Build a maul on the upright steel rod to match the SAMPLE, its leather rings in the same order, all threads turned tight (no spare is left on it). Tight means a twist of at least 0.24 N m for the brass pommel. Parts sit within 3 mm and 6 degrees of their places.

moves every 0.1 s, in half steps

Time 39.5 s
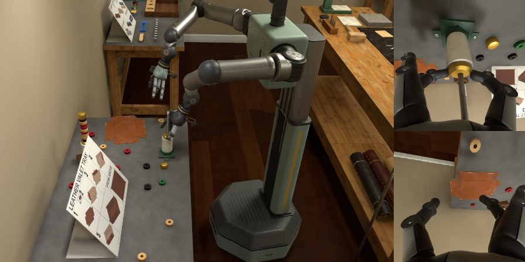C536 R453778726461591488529500404079t500451645i523602630m500547647r477603629e515687796 L476794647451586486509490401037t500529629i523413641m500474632r477422645e523683601

Lt500501500
L504498498500498500500t500502500m500499499
L504490498500500500500t500504500m500497500
L504480498500502500500t500506501i500495496m500493501r500492496
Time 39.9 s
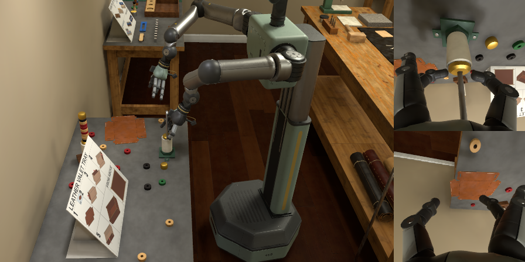C536 R453778726461591488529500404079t500451645i523602630m500547647r477603629e515687796 L476793647451586486510490401041t500531629i523413641m500472631r477422645e523683601

L516474497500504500500t500508505i500492494m500491505r500484491
L534472499500504500500t500506505i500488491r500484490
L550476500i500489492r500485490
L556482500i500492494r500490493
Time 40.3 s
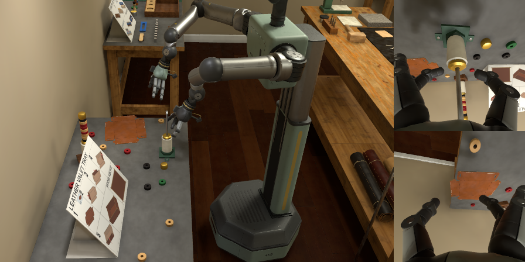C536 R453778725461591488529500404079t500451645i523602630m500547647r477603629e515687796 L484788647451586487508490401056t500538634i523401632m500464636r477402633e524679599

L548490500i500496496r500493495
L534494501i500498498e498494506
L520496499
Li500496496r500498498
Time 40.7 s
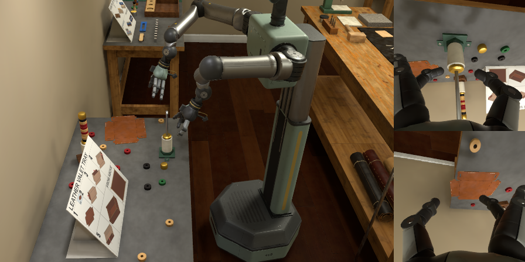C536 R453778726461591488529499404079t500451645i523602630m500547647r477603629e515686796 L490787647451586487508490401056t500538635i523400632m500464636r477399631e524678599

Li500496496
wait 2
Lt500505504m500495504
Lt500517510m500484510
Lt500528511i500497497m500472511
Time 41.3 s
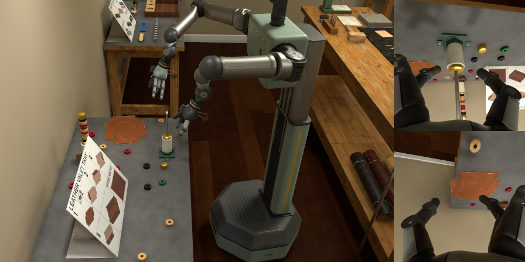C536 R453778725461591488529500404079t500451645i523602630m500547647r477603629e515687796 L490787647451586487508490401077t500548641i523400632m500452643r477399631e524678599

Lt500529507i500497498m500474507
Lm500479501
Li500497497
Lt500506499
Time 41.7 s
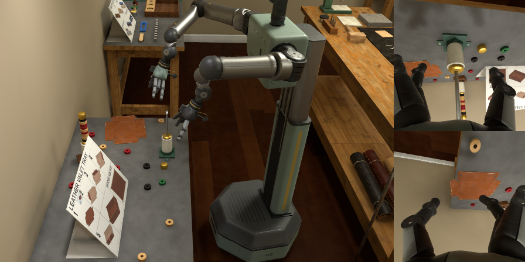C536 R453778725461591488529500404079t500451645i523602630m500547647r477603629e515687796 L490787647451586487508490401126t500572646i523398630m500426647r477399631e524678599

Li500499499
hold
L496488498t500493500m500504500r500498498
L482470495t500488500m500508500
